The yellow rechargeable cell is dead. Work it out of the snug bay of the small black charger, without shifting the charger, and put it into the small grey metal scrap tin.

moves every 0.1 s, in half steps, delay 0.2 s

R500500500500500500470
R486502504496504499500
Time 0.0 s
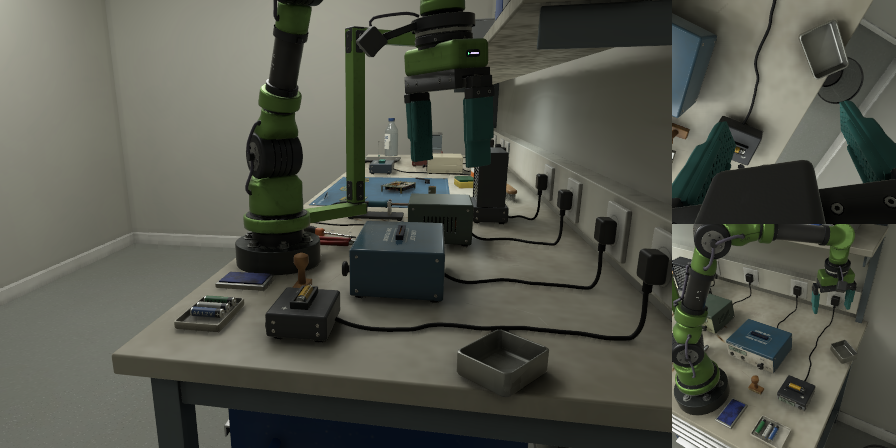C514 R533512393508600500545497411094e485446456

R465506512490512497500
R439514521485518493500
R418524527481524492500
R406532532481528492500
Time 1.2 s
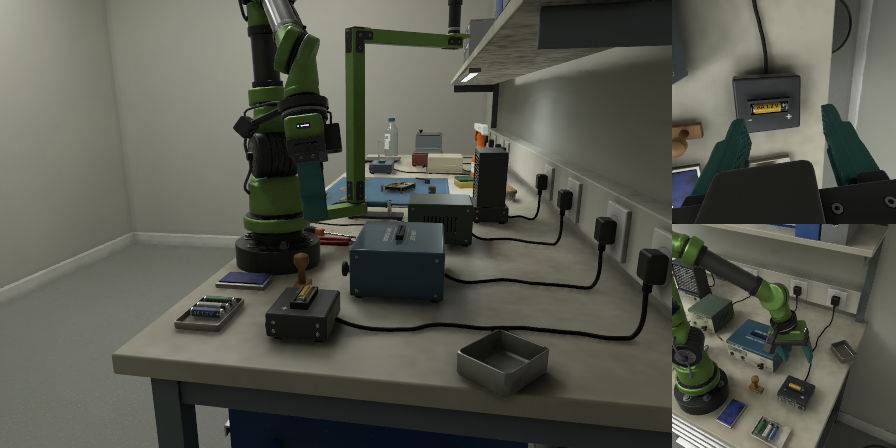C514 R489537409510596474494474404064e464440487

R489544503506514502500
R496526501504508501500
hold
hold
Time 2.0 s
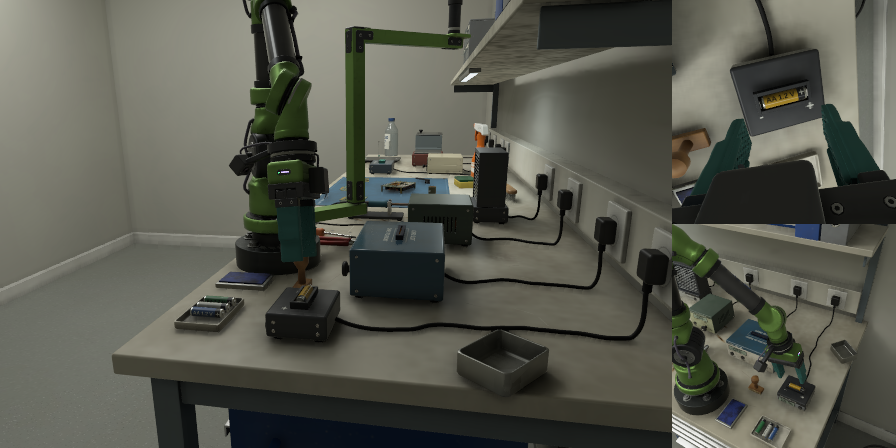C514 R486548410506597478482479404064e468440480

R506536494517502507500
R504534495517502507500
R503530497513500504500
R503522499508500502500
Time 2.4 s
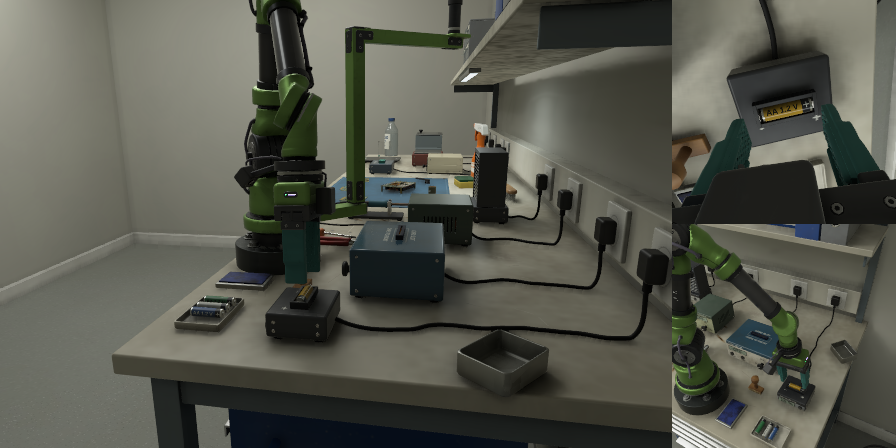C514 R487555408501599489482489402064e472441469

R500518500
R500512500
R500506500
R500502500
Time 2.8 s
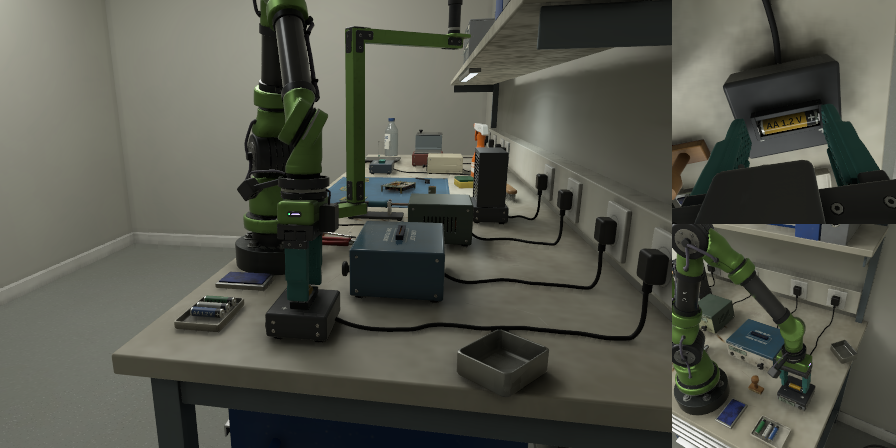C514 R488560408499600494482494402064e476443461

hold
R500500500500500500488
hold
hold
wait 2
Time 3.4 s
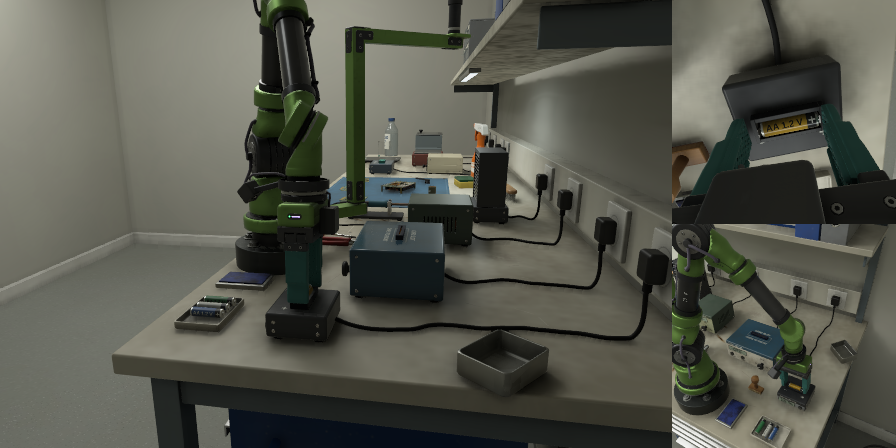C514 R488560408499600494482494402057e476443461

hold
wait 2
R500498500491500501500
R499496502482500503500
R497494501477500506500
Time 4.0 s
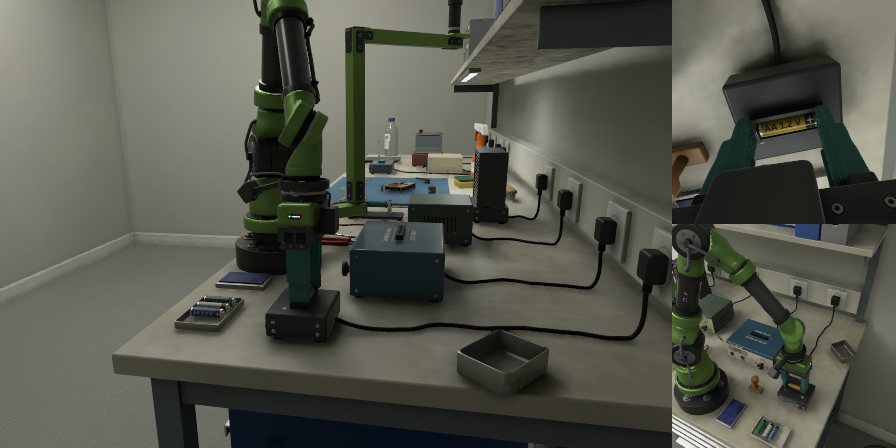C514 R488560408499600493482493402055e476443461

R497494501475500505500
R499496502477500506500
R502496501482500503508
hold
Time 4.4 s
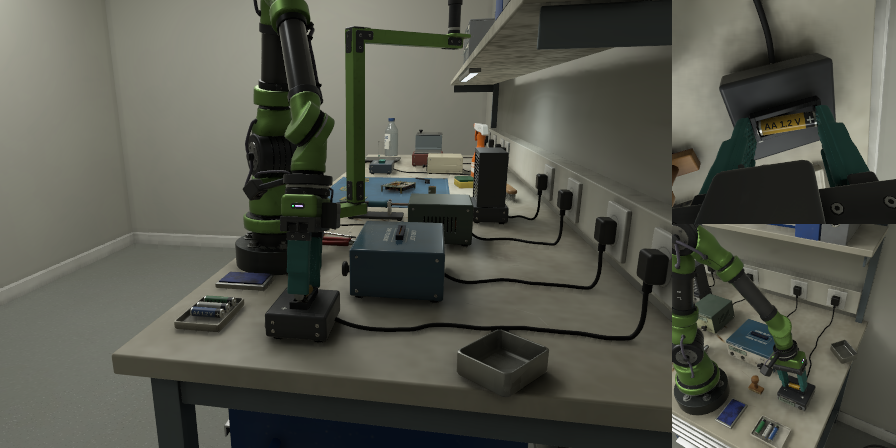C514 R487558408495596474483473405055e475442468

R502500501498500499500
hold
hold
hold
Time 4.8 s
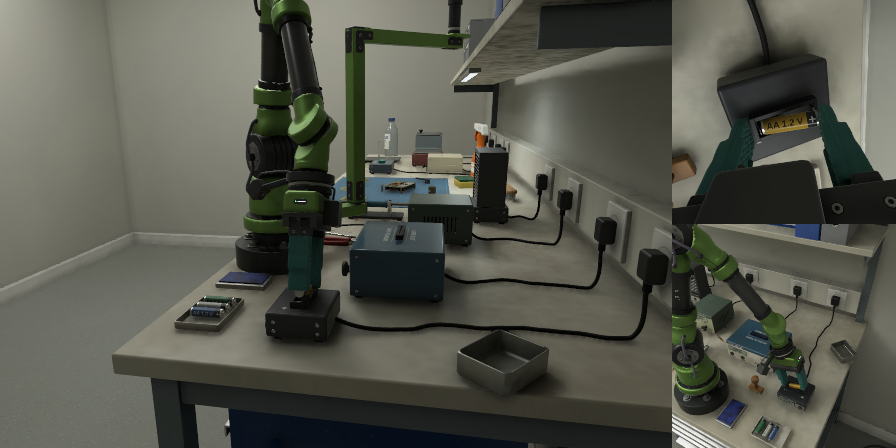C514 R488558408494595470483469406063e474441470

hold
hold
R500486500499512496500
R499474497500524492497
R496480480501528490500
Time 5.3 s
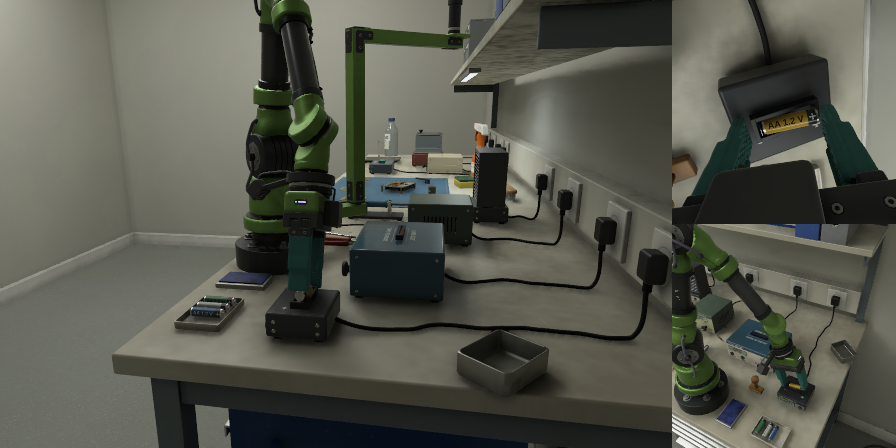C514 R488557408495595470479470407063e474441470

R492492466501534490500
R496498474499556483500
R499500489497582476461
R499500497496594474500
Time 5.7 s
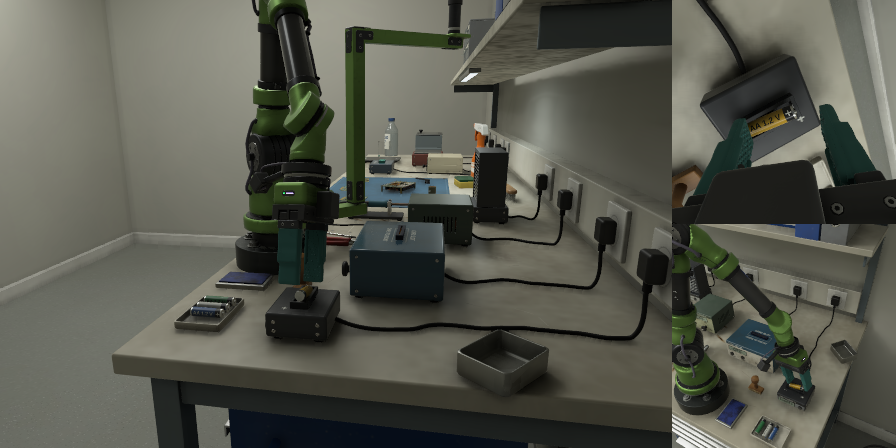C514 R487554403495596472450473418060e474441469

R500500500494594473500
R500500500494594473500
R500500500496590474500
R501508498498568480500
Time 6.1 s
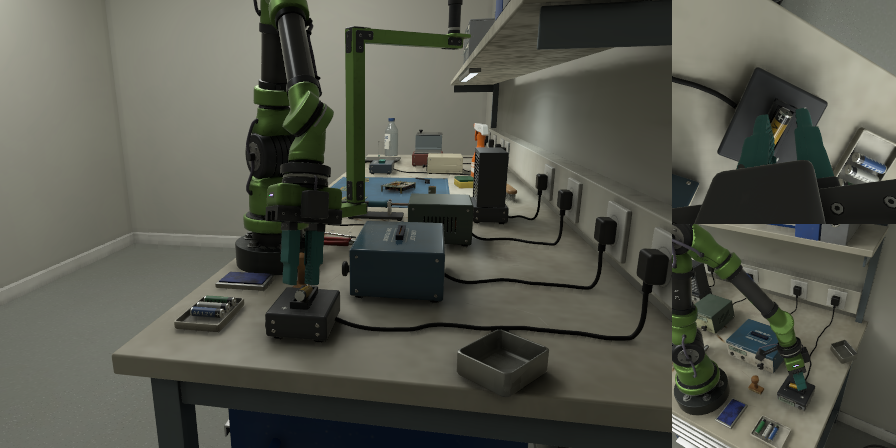C514 R487554403495596472405487472022e475441469

R499516496500544487500
R500518494501532490500
R499516496502526492500
R499512497501516496500
